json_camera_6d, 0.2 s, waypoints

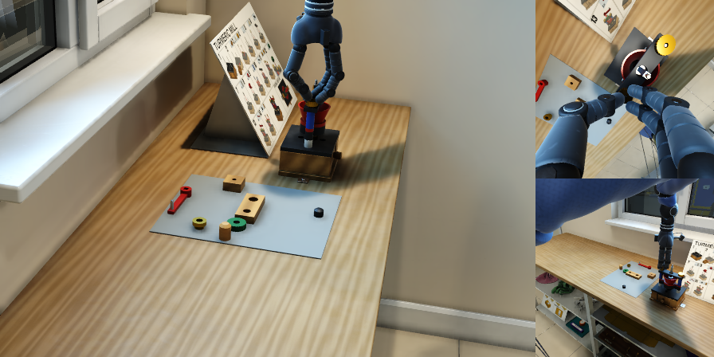R 97 -186 1874, -5 91 42, 94 -10 34, 2, tips 0 -11 173, 15 14 177, -15 13 177. Base. Camera 814, 6 -90 -42
{"arm": {"position": [0.097, -0.186, 1.874], "rotation": [-0.349, -0.409, 0.843, 0.936, -0.102, 0.338], "gripper": 0.002, "thumb": [0.000, -0.011, 0.173], "index": [0.015, 0.014, 0.177], "middle": [-0.015, 0.013, 0.177]}, "base": [0.000, 0.000, 0.000]}

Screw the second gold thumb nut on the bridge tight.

{"arm": {"position": [0.096, -0.176, 1.881], "rotation": [0.098, -0.412, 0.906, 0.994, 0.088, -0.067], "gripper": 0.000, "thumb": [0.000, -0.006, 0.171], "index": [0.015, 0.006, 0.174], "middle": [-0.015, 0.003, 0.173]}, "base": [0.000, 0.000, 0.001]}
